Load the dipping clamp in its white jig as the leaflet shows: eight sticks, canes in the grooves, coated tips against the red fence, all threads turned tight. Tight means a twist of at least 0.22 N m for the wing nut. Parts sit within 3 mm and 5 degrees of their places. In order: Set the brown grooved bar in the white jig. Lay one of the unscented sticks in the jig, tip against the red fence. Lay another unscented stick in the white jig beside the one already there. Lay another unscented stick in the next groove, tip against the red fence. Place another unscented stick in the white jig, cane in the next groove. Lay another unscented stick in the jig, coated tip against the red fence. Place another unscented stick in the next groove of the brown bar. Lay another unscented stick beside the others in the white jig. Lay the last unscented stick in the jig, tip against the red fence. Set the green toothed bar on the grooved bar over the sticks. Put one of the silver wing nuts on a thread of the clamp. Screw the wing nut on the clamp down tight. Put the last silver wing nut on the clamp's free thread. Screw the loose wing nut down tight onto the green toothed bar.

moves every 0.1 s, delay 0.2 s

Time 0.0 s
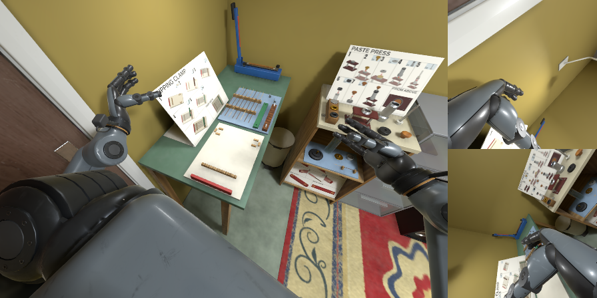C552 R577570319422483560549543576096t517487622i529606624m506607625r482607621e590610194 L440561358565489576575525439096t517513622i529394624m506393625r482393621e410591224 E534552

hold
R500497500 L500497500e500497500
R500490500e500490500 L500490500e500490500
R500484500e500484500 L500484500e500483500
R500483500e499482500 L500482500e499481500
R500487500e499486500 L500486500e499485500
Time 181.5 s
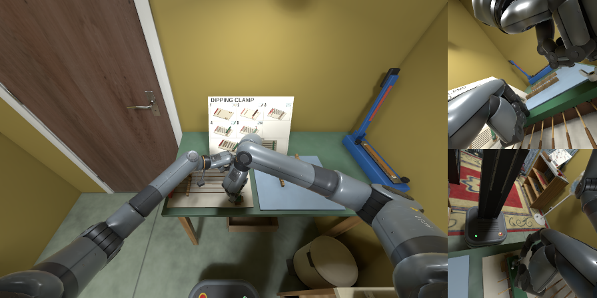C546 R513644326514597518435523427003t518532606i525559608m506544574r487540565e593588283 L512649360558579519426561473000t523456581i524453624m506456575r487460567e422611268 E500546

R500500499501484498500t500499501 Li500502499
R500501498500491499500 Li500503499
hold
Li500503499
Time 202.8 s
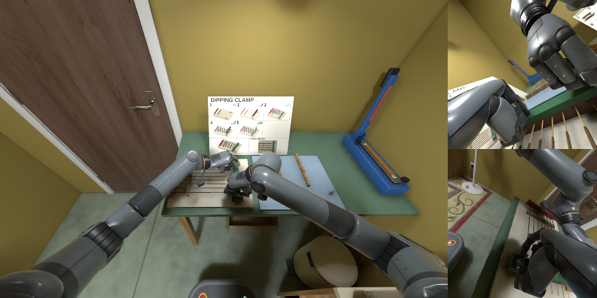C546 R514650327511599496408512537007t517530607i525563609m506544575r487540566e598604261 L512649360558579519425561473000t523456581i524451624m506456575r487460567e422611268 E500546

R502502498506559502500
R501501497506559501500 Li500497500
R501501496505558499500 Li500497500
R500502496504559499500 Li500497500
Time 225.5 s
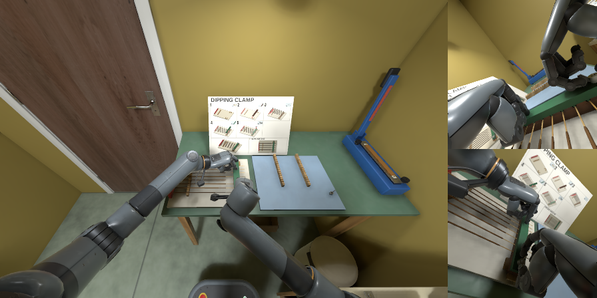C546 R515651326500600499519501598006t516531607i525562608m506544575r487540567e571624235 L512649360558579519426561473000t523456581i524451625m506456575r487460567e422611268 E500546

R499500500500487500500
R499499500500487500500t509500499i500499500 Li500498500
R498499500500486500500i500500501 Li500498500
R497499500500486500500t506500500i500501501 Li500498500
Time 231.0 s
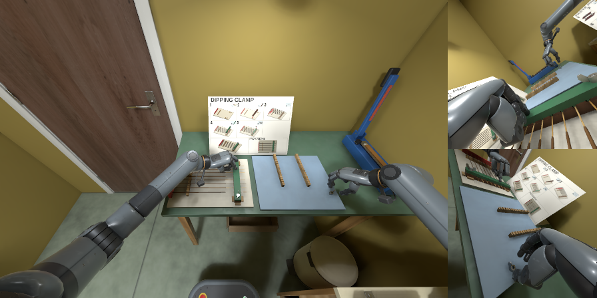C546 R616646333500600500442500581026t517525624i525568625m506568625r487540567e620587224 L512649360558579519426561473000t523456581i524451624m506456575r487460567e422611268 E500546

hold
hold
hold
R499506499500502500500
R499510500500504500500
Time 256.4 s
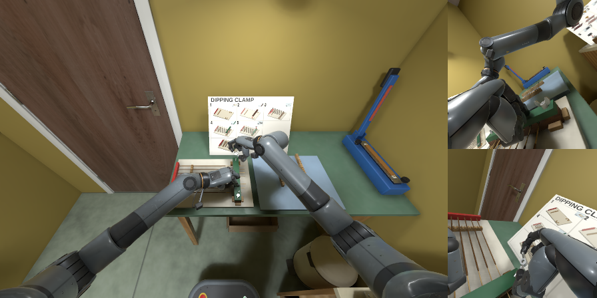C546 R513639372469595502441479578017t517522608i526568609m506544567r487541560e582609269 L513649338558579519426561473000t523456581i524451624m506456575r487460567e412614252 E500546

R500500498 Li500497500
R500501498500500500500 Li500497500
Li500497500
Li500497500
R500500498499501501500 Li500497500
R500501498497503502500 Li500497500
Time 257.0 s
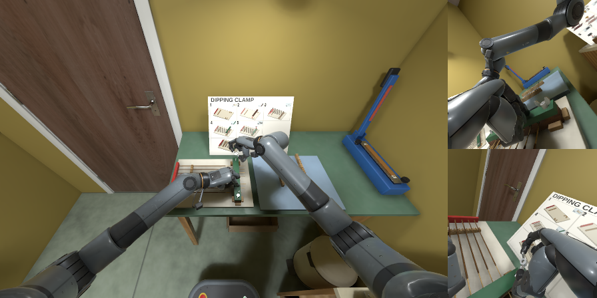C546 R513639372467594501444480580017t517522608i526568609m506544567r487541560e581609269 L513649338558579519426561473000t523456581i524451624m506456575r487460567e412614252 E500546

R500501499495504503500
R500501499495505504500
R500501499495505504500
R500502499495505504500
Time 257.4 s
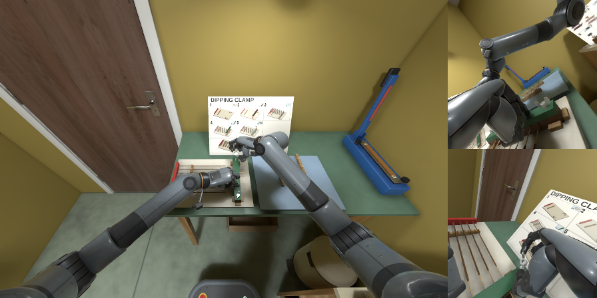C546 R513640372465593498448482583017t517522608i526568609m506544567r487541560e581610269 L513649338558579519426561473000t523456581i524451624m506456575r487460567e412614252 E500546

R500501499496505504500
R501502498496505504500
R501502498495505504500
R500502499495505504500
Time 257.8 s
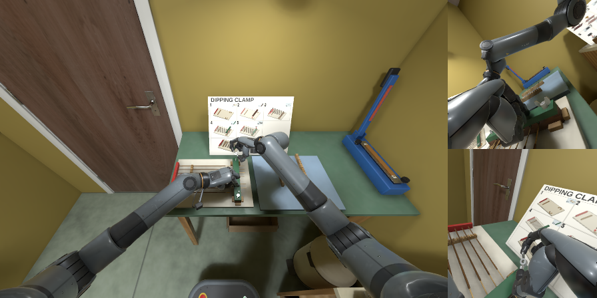C546 R513640373458591494455485588017t517522608i526568609m506544567r487541560e579610269 L513649338558579519426561473000t523456581i524451624m506456575r487460567e412614252 E500546

R500501499495505504500
R500501499495504503500
R500501499495504503500
R500501499496505504500
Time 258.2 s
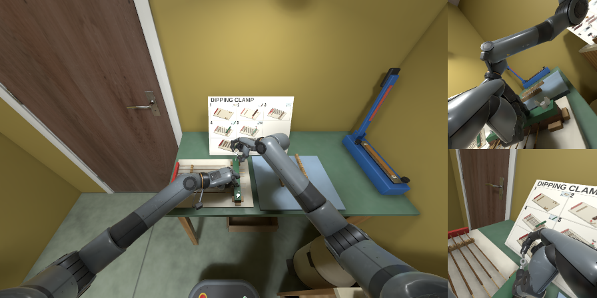C546 R513640373453588491463489592017t517522608i526568609m506544567r487541560e578611268 L513649338558579519426561473000t523456581i524451624m506456575r487460567e412614252 E500546

R501502498496505504500
R500501498495505504500
R500501499495505504500
R500502499495505504500
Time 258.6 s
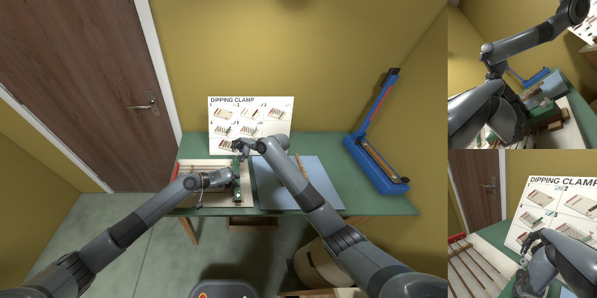C546 R513640373447584488470494595017t517522608i526568609m506544567r487541560e577612268 L513649338558579519426561473000t523456581i524451624m506456575r487460567e412614252 E500546

R500502498495505504500
R500501498495505504500
R501501499496504503500
R501502499496504503500
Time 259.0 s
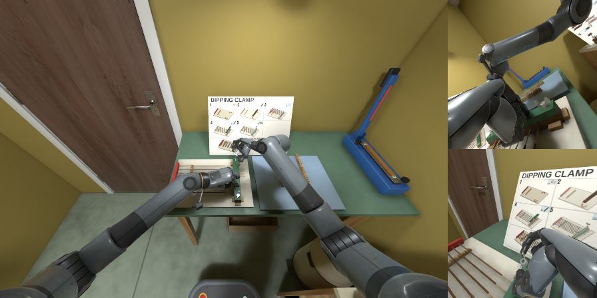C546 R512641373441580486477500597017t517522608i526568609m506544567r487541560e576613267 L513649338558579519426561473000t523456581i524451624m506456575r487460567e412614252 E500546

R500502498495505504500
R500502498495505504500
R500501498495505504500
R500501498495505504500
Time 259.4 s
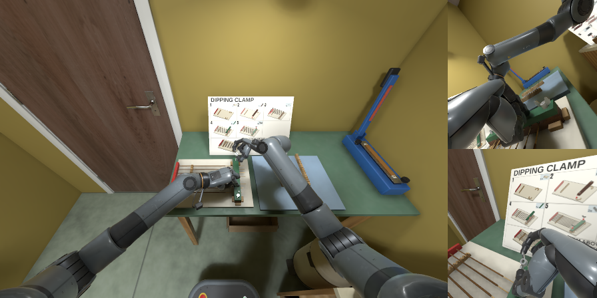C546 R512641373436575485484506598017t517522608i526568609m506544567r487541560e574613266 L513649338558579519426561473000t523456581i524451624m506456575r487460567e412614252 E500546

R500502498495505504500
R500502499495505504500
R500502499496504504500
R500502498496504503500
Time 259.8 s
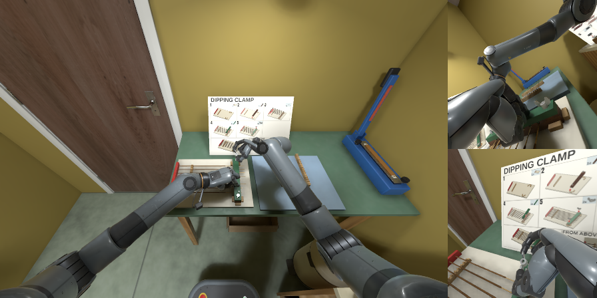C546 R512641373430570484491513599017t517522608i526568609m506544567r487541560e573614266 L513649338558579519426561473000t523456581i524451624m506456575r487460567e412614252 E500546

R500503498496504503500
R500505498498503502500
R500508498499502501500
R500509498
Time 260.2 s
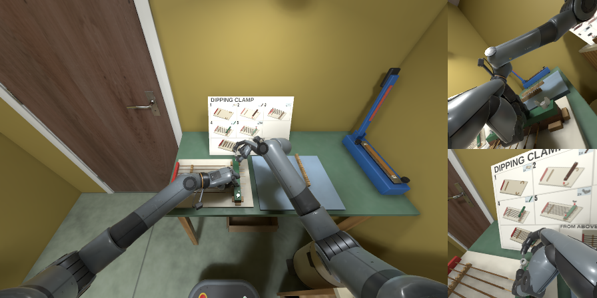C546 R512642373426565484496519598017t517522608i526568609m506544567r487541560e572615265 L513649338558579519426561473000t523456581i524451624m506456575r487460567e412614252 E500546

R500508498
Li500497500
R500502498 Li500497500
Li500497500
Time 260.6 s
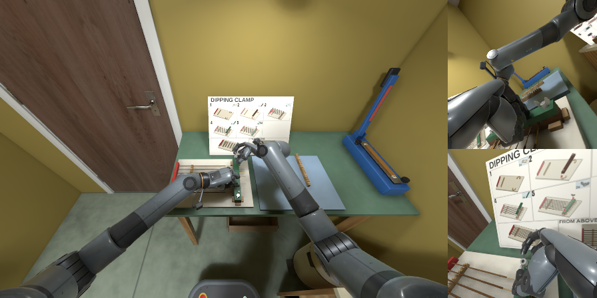C546 R512645373425564485498520598017t517522608i526568609m506544567r487541560e571615264 L513649338558579519426561473000t523456581i524451624m506456575r487460567e412614252 E500546

Li500497500
Li500497500
Li500497500
Li500497500
Li500497500
R500503499499500501500 L500502498i500497500
R500507499498500502500 L499503498i500497500
R499508499498501502500 L499505498i500497500
R500507499 L499506499500500501500
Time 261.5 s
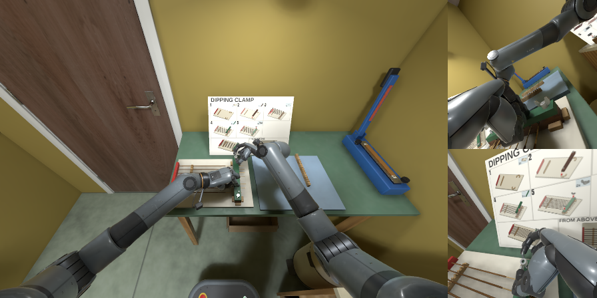C546 R512646373425564484498521598017t517522608i526568609m506544567r487541560e571615265 L512649338558579519426561473000t523456581i524451625m506456575r487460567e412614252 E500546

R500506498 L499508499
R500506498 L499509498i500498500
R500505499 L499510498i500499500
R500504499 L500510499i500500499
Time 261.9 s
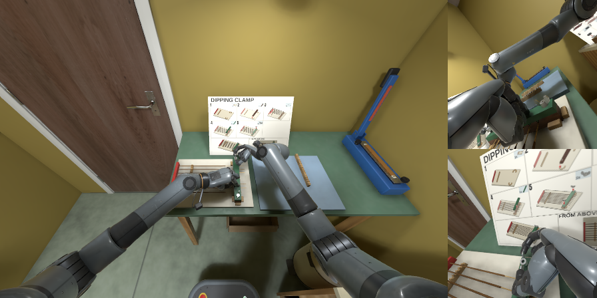C546 R512649374423562484498522597017t517522608i526568609m506544567r487541560e570615265 L512649338558579520426561474000t523456581i524449625m506456575r487460567e412614252 E500546

L500510499499500502500i500501499
Li500502499
Li500502499
Rt499502499 Li500503499
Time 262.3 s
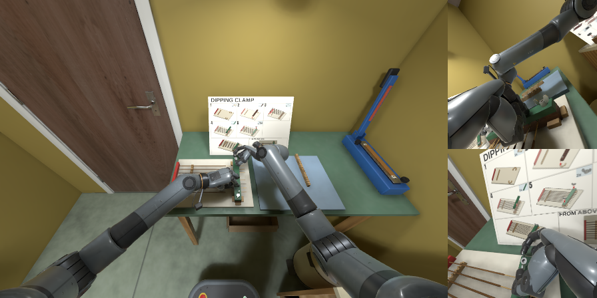C546 R512650374423562484498522597017t518523607i526568609m506544567r487541560e570616265 L512649338558579520426562473000t523456581i524448625m506456575r487460567e412614252 E500546

Li500503498
hold
Li500504498
Ri500498500 L500509499i500504498
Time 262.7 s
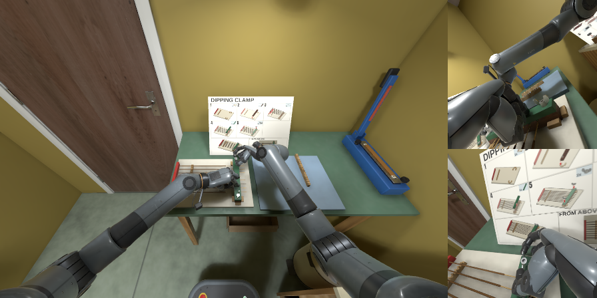C546 R512650374423562484498523597016t518523607i526568609m506544567r487541560e570616265 L512649338558579520426561473000t523456581i524448625m506456575r487460567e412614252 E500546

Rt500499500i500500501 L501508499i500505498
Rt500498500i500501500 L501507499
Rt500497500i500501499 L500506498i500505498
Rt500497500i500502499
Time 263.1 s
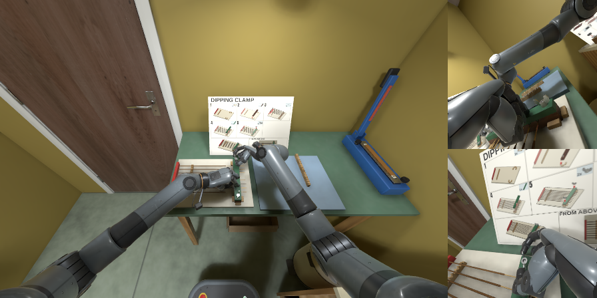C546 R512650374423562484498523597016t518524607i526569610m506544567r487541560e570616265 L512649338558579519426561473000t523456581i524449625m506456575r487460567e412614252 E500546

R500499499t500497500i500503499
R500496499t500495501i501506500m500500503r500499502
R500491499t500497501m500500505r500499504
R500487499m500500506r500499505
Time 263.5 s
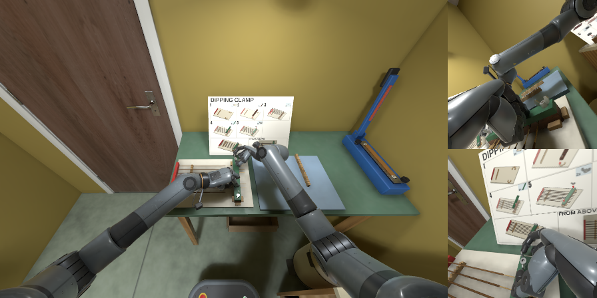C546 R512650373423562484498523597021t518520607i526571609m506544567r487541560e570616265 L512649338558579519425561473000t523456581i524450625m506456575r487460567e412614252 E500546

R500485499r500500504
R500489499
R499495499m500500501
Rm500500501r500500501
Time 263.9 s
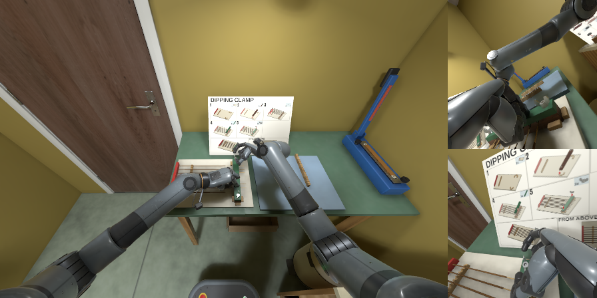C546 R512645374423562484498523597026t517517608i527576609m506544573r487540565e571615265 L512649338558579519425561473000t523456581i524450625m506456575r487460567e412614252 E500546

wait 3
Li500503498
Li500503498
R499502499 Li500503498
Li500503498
Li500503498
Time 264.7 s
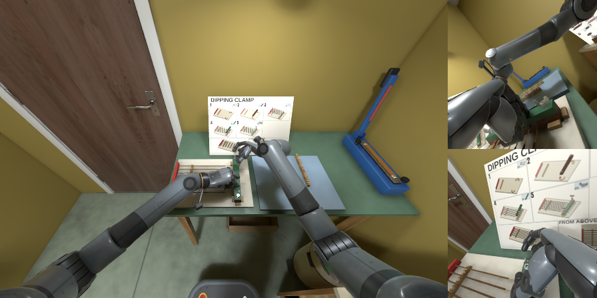C546 R512643374423562484498523597027t517517608i527576609m506544575r487540567e571615265 L512649338558579519425561473000t523456581i524450625m506456575r487460567e412614252 E500546

Li500503498
R500501498500499500500t500503500i500497500 Li500503498
R500500499502496497500t500509500i499492500 Li500503498
R500500500504492494500t500512500i499488500 Li500503498
R500499500506488490500t500508500i499492500 Li500503498
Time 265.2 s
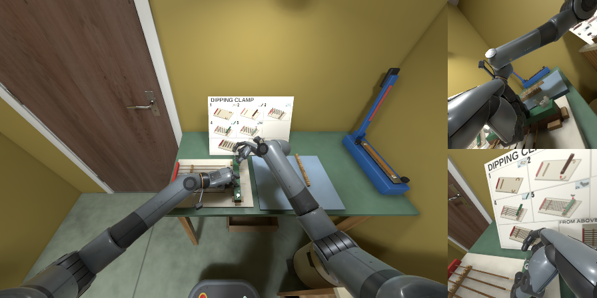C546 R512643373423562484497523597026t517517608i527576609m506544575r487540567e571615266 L512649338558579519425561473000t523456581i524450625m506456575r487460567e412614252 E500546

R500499500507484487500t500502499i500497498m500500499r500500499
R499499500508482485500t500494500i500498500m500500501r500500501
R499499501509482485500t500498500i500498500r500500501
R499499500509481485500t500502500m500500501
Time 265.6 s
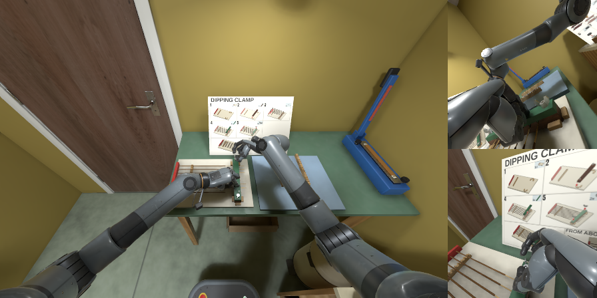C546 R512643374436574477483516597010t518528608i526565609m506544574r487540567e573612271 L512649338558579519425561473000t523456581i524450625m506456575r487460567e412614252 E500546

R499500499509481485500
R499500499509481485500i500499500r500500499
R499500499509481485500t501508497i500492496m500500497r500500497
R499500499509481485500t500501500i500500501m500500499r500500499
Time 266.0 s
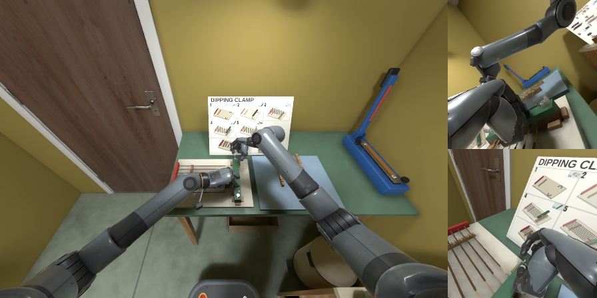C546 R512643374462589474459509591010t517527608i525563609m506544575r487540567e575606277 L512649338558579519425561473000t523456581i524450625m506456575r487460567e412614252 E500546

R499500499509481485500t500502500i500498500
R499500498508482485500t499498501i500504502m500500501r500500501
R499500498508483486500r500500501
R499500498506486489500
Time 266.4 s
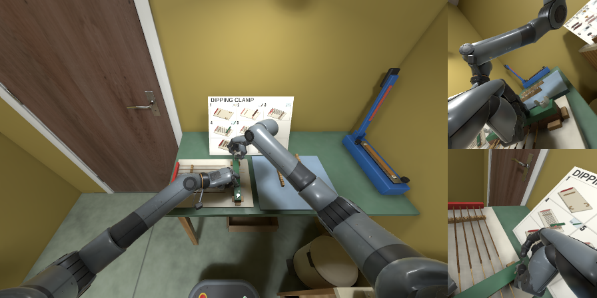C546 R513643374490597480437509577005t518531607i525560608m506544574r487540566e575601283 L512649338558579519425561473000t523456581i524450625m506456575r487460567e412614252 E500546

R500501498504490492500
R500501499502495496500
R500501499501498499500
hold
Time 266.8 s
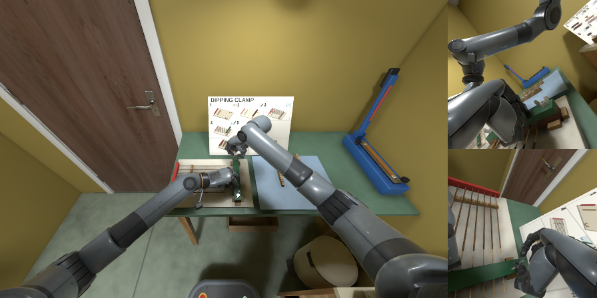C546 R513643374510599490424514563007t517530607i525562609m506544574r487540567e575598285 L512649338558579519425561473000t523456581i524450625m506456575r487460567e412614252 E500546

R500501498500500500500
hold
hold
R500508499499493499500
R501515500499487499500 Li500503498
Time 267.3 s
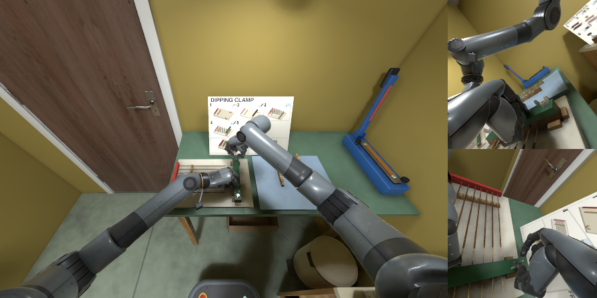C546 R513643374511599491423514562007t517530607i525563609m506544574r487540567e575598286 L512649338558579519425561473000t523456581i524450625m506456575r487460567e412614252 E500546

R501515500500490499500 Li500503498
R501513499500500500500 Li500503498
R501508498501522501500 Li500503498
R502505498503543502500 Li500503498
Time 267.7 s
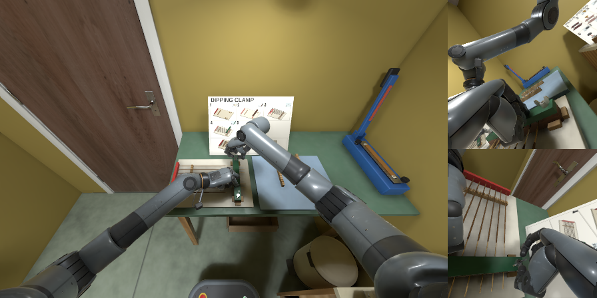C546 R514648375513599492416516552007t517530607i525563609m506544574r487540567e573597287 L512649338558579519425561473000t523456581i524450625m506456575r487460567e412614252 E500546

R502502497504552503500 Li500503498
R501501497505554502500 Li500503498
R501501497505554500500 Li500503498
R500501497504555499500e464504503 Li500503498
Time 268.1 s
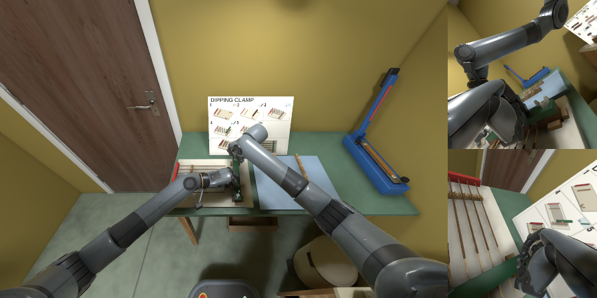C546 R514650375505599489452512587007t517530607i525563609m506544574r487540567e573604280 L512649338558579519425561473000t523456581i524450625m506456575r487460567e411614252 E500546

R499500497505555499500e470490517 Li500503498
R498500496505554497500t501501501e473478529 Li500503498
R499500497504555497500e459475531 Li500502498
R499499497502554497500
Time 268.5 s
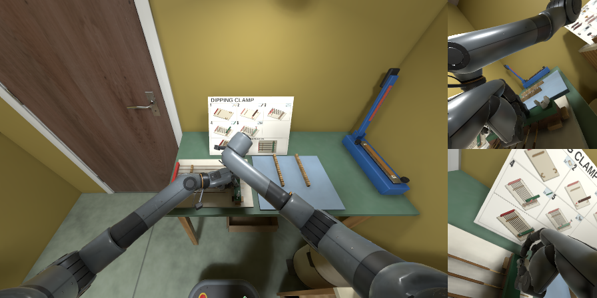C546 R514650374498600494530506595007t516529607i525563609m506544574r487540567e563609277 L512649338558579519425561473000t523456581i524450625m506456575r487460567e412614252 E500546

R497500496500552498500
R496501494499548498500e439455528
R498498494500533498500t502501499e459457525
R502494496500515498500e479470515
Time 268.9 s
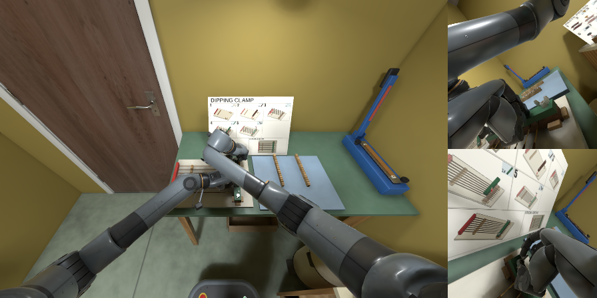C546 R514650373498600498589502545007t516530608i525563609m506544574r487540567e546601285 L512649338558579520425561473000t523456581i524450625m506456575r487460567e412614252 E500546

R503493498500491500500
R503492499500472501500
R502492500500461501500 Li500503498
R502492501499454501500
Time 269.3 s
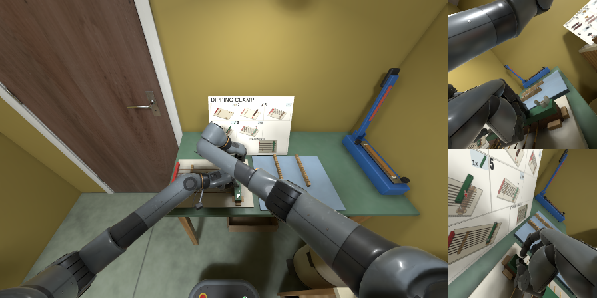C546 R514648373500600499597501523007t518530608i525563609m506544574r487540567e542595290 L512649338558579519425561473000t523456581i524450625m506456575r487460567e412614252 E500546

R502493501499449501500t499500500
R502497501498448502500
R502500502496447503500
R500501502495448502500e530485504
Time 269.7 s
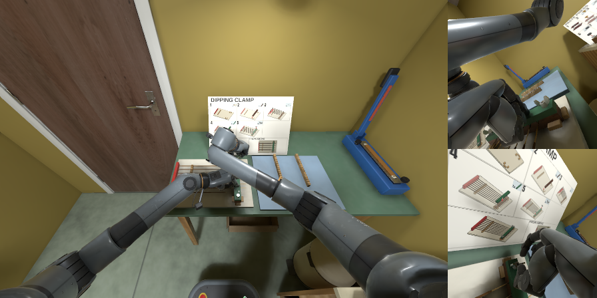C546 R514644374500600498563502578006t518530607i525563609m506544574r487540567e562601286 L512649338558579519425561473000t523456581i524450625m506456575r487460567e412614252 E500546

R499501502496448502500
R499500502496448501500
R500500501496447500500
R499500501496447499500
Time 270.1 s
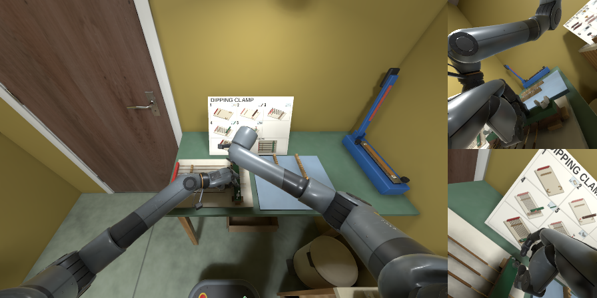C546 R514645374502600491489509599006t517530607i525563609m506544574r487540567e579598284 L512649338558579519425561473000t523456581i524450625m506456575r487460567e412614252 E500546

R498500501496448498500
R498499500496448497500
R496498498497447497500
R496498496498447497500
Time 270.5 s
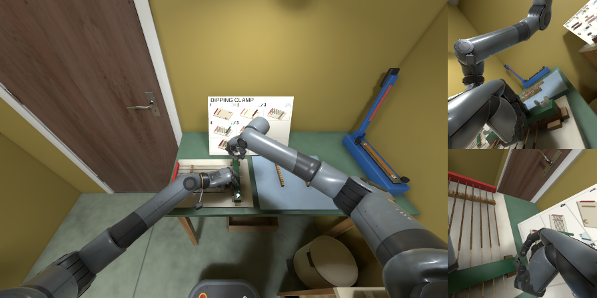C546 R514645375513599491423516561006t517530607i525563609m506544574r487540567e582588290 L512649338558579519425561473000t523456581i524450625m506456575r487460567e411614252 E500546

R494497494499447496500
R491495492501445496500
R490495490501450497500
R490494489501469499500
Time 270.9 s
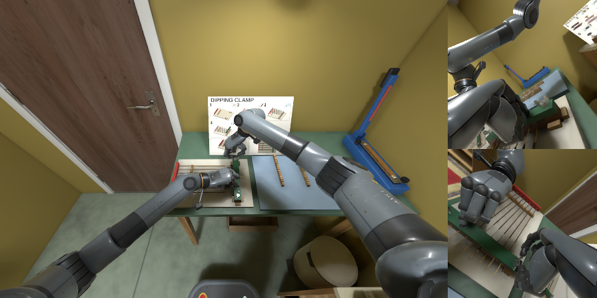C546 R513645375522598503403522488006t517530607i525563609m506544574r487540567e569579299 L512649338558579519425561473000t523456581i524450625m506456575r487460567e412614252 E500546

R491494490501487500500e467486505
Re474487504
R494494492
hold
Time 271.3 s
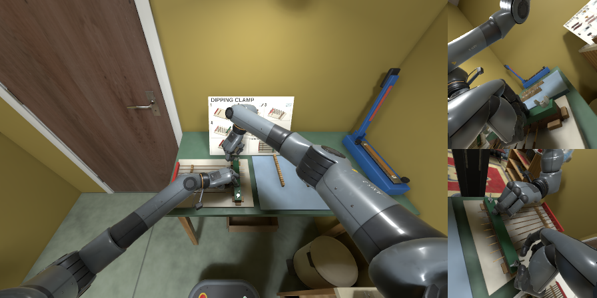C546 R513644375521597513419525447006t517530607i525563609m506544574r487540567e558574303 L513649338558579519425561473000t523456581i524450625m506456575r487460567e412614252 E500546

hold
R494501491501501501500
R495506492502503501500
R495508491502502501500
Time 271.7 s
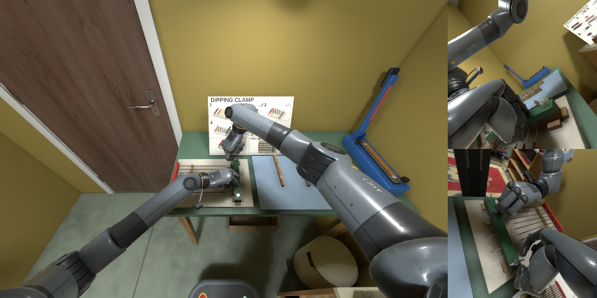C546 R513644375522597513419525447006t517530607i525563609m506544574r487540567e558573303 L512649338558579519425561473000t523456581i524450625m506456575r487460567e412614252 E500546

R496507491501502501500 Li500502499
R495503492500511503500
R496500494500522503500
R499499496500528503500
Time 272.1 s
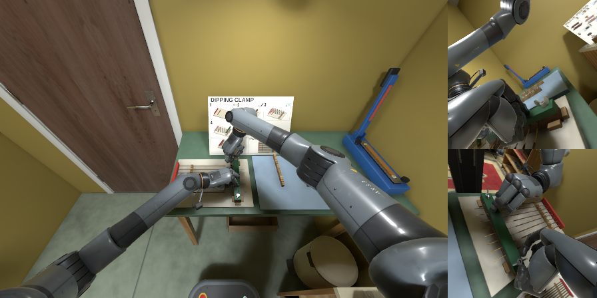C546 R513648375522597513416526452006t517530607i525563609m506544574r487540567e558575302 L512649338558579519425561473000t523456581i524450625m506456575r487460567e412614252 E500546

R502500497500532503500 Li500503498
R504501498500541504500
R505502498500551505500t501500500
R505503498501555505500
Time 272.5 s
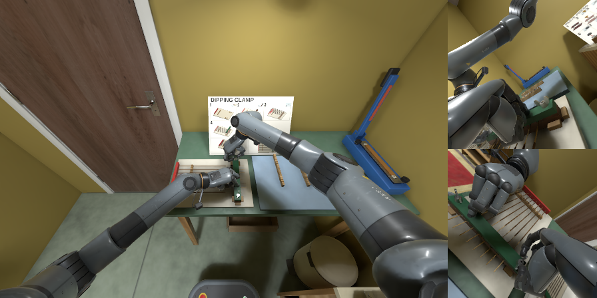C546 R513649375522598503403522489007t516530607i525563609m506544574r487540567e568579299 L512649338558579519425561473000t523456581i524450625m506456575r487460567e411614252 E500546

R504502498503554504500
R502502498504552503500
R501502498504552503500t502499500e492524487
R501501497505553502500
